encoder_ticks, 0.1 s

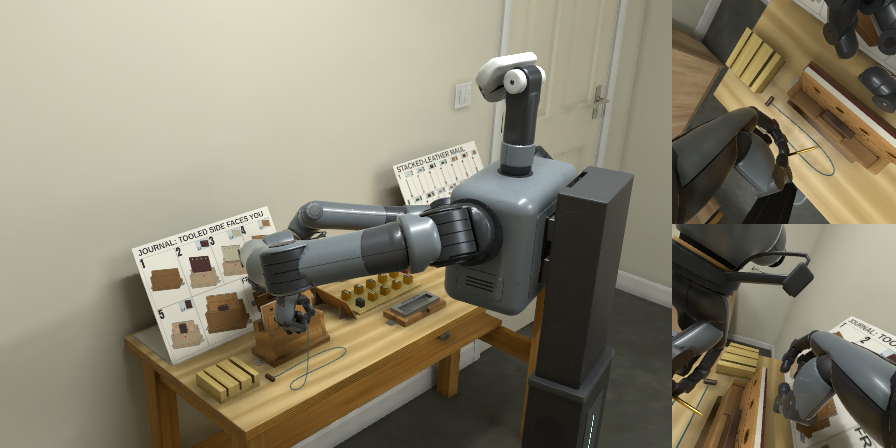R joints 46 18 -39 72 79 -52 -25, 630 82 151, -12 39 -91, 49 82 28, 5, tips 17 31 107, 25 61 109, 6 44 75, -13 40 67. L joints 64 53 -79 84 -88 76 -70, 491 92 113, -35 -60 -71, -17 -71 69, 0, tips 17 -39 107, 24 -51 109, 6 -45 63, -14 -42 57. Torso joints 720. Base. Camera -459 1385 1058, 51 -76 -39, -83 -56 1
2576,2257,1601,2864,2951,1455,1766,5,17,31,107,25,61,109,6,44,75,-13,40,67,2771,2648,1147,2998,1041,2909,1255,0,17,-39,107,24,-51,109,6,-45,63,-14,-42,57,720,0,0,2048

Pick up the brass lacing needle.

2575,2249,1598,2852,2950,1462,1757,5,17,31,107,25,62,109,6,44,75,-13,40,67,2755,2651,1167,2946,1109,2934,1268,0,18,-42,105,24,-47,106,6,-45,63,-13,-42,57,720,0,0,2048
